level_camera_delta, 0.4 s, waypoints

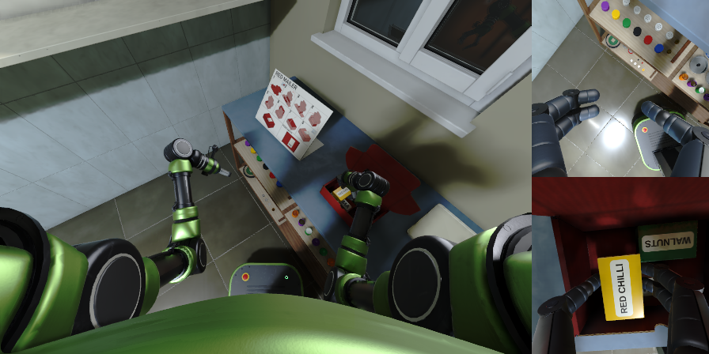R 370 785 387, 20 97 13, 54 0 -84, 49, tips 0 -32 145, 12 33 146, -12 33 146. L -212 725 452, 10 93 36, 92 6 -39, 52, tips 0 36 133, 12 -34 134, -12 -34 134. Base. Camera 856, 0 87 50, 100 0 0

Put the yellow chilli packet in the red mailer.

R500516499500500500485t500519495i500484497m500483496 L500500500t500500500i500499500m500500500 B500500500
